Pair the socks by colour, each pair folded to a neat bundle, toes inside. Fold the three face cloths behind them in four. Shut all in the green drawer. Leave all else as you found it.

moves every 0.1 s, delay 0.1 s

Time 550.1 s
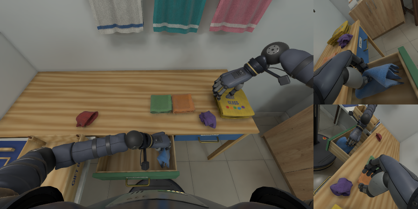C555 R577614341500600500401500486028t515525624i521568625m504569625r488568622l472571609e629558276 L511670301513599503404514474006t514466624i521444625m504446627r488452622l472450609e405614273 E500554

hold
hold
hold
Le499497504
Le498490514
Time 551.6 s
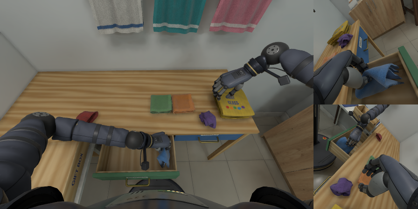C555 R577614341500600500401500486028t515525624i521568625m504569625r488568622l472571609e629558276 L511670301514599503404514474006t514466624i521444625m504446627r488452622l472450609e407594298 E500554

hold
hold
hold
hold
L499503500
L498508500
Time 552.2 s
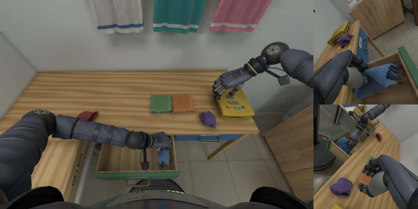C555 R577614341500600500401500486028t515525624i521568625m504569625r488568622l472571609e629558276 L511671301514599503404514474006t514466624i521444625m504446627r488452622l472450609e407594297 E500554

L498512500
L498514500501500500500
L496514500
L492513500
L489511500
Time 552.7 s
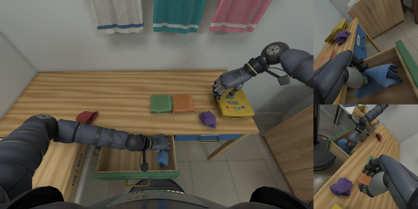C555 R577614341500600500401500486028t515525624i521568625m504569625r488568622l472571609e629558276 L509678301513599504404514474006t514466624i521444625m504446627r488452622l472450609e407598295 E500554

L487509499
L486509500
L487510500
L489511500
L490512500
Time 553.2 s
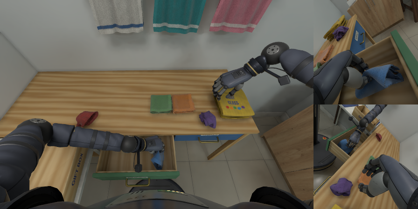C555 R577614341500600500401500486028t515525624i521568625m504569625r488568622l472571609e629558276 L502683301514599504404514474006t514466624i521444625m504446627r488452622l472450609e403599291 E500554

L491513500
L492514500
L492513500
L493511500
L495508499
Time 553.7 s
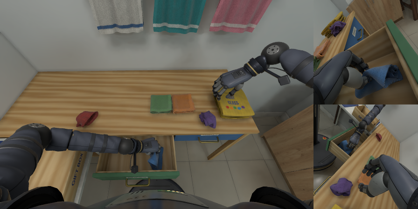C555 R577614341500600500401500486028t515525624i521568625m504569625r488568622l472571609e629558276 L498690301514599504404514474006t514466624i521444625m504446627r488452622l472450609e402601288 E500554

L496506499
L498503500
hold
L500500500
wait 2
L498502500
L497504500
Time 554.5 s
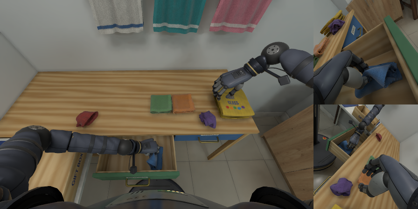C555 R577614341500600500401500486028t515525624i521568625m504569625r488568622l472571609e629558276 L497692301514599504404514474006t514466624i521444625m504446627r488452622l472450609e402602287 E500554

L496504500
L496504500
L496504500
L496504500
L496504500
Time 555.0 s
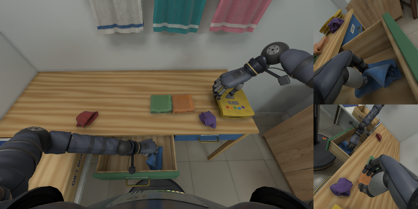C555 R577614341500600500401500486028t515525624i521568625m504569625r488568622l472571609e629558276 L495694301514599504404514474006t514466624i521444625m504446627r488452622l472450609e401602286 E500554

L496505500
L496505500
L496504500
L496504500500499500500
L496504500
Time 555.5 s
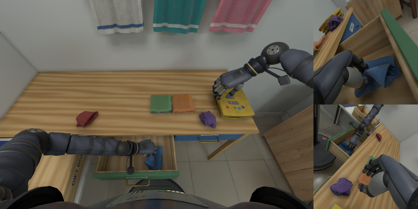C555 R577614341500600500401500486028t515525624i521568625m504569625r488568622l472571609e629558276 L493696301513599504404514474006t514466624i521444625m504446627r488452622l472450609e401603285 E500554

L496504500
L496504500
L497505500
L497505500499500500500
L497504500
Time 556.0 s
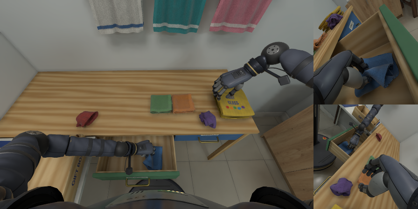C555 R577614341500600500401500486028t515525624i521568625m504569625r488568622l472571609e629558276 L491699301514599504405514474006t514466624i521444625m504446627r488452622l472450609e400604284 E500554

L496504501
L497505500499500500500
L497505500
L497505500499500500500
L497505500498500500500
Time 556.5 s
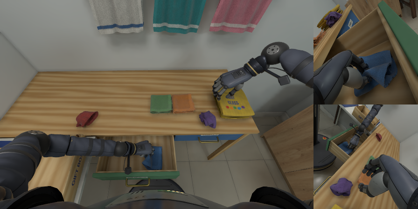C555 R577614341500600500401500486028t515525624i521568625m504569625r488568622l472571609e629558276 L489701301514599502405514474006t514466624i521444625m504446627r488452622l472450609e401604284 E500554

L497505500
L497505500498501500500
L497506500
L497505501498500499500
L496506500
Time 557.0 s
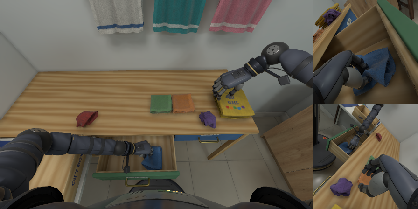C555 R577614341500600500401500486028t515525624i521568625m504569625r488568622l472571609e629558276 L488704301514599499404514474006t514466625i521444625m504446626r488452622l472450609e402604286 E500554

L497506500498500500500
L497505500
L500499500500500500500
hold
hold
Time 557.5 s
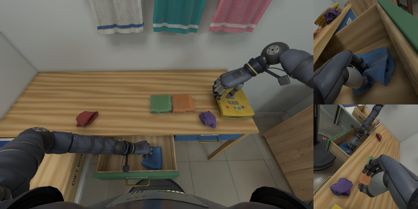C555 R577614341500600500401500486028t515525624i521568625m504569625r488568622l472571609e629558276 L487704301516599498404515474006t514466625i521444625m504446626r488452622l472450609e402603286 E500554

L500502499500499501500
hold
hold
L498501499t504469488i499515494m501511495r499500500
Lt503482493i500505497m500501497r499491501l498493501
